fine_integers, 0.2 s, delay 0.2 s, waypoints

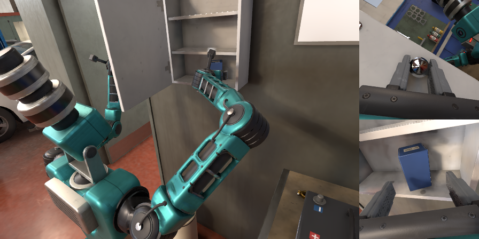R 638 -83 1375, 95 26 -18, 27 -96 0, 94. L 336 170 1484, -54 -80 25, -38 -4 -92, 34. Camera -145 -483 1618, 70 55 -46, 58 -81 -9
63753,-8331,137544,-22665,-3155,-18929,9400,33647,17025,148395,-2345,-15701,18568,3372

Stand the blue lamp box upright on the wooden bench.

64684,-7461,137666,-22453,-3303,-18860,9400,33643,17325,148396,-2381,-15690,18539,0
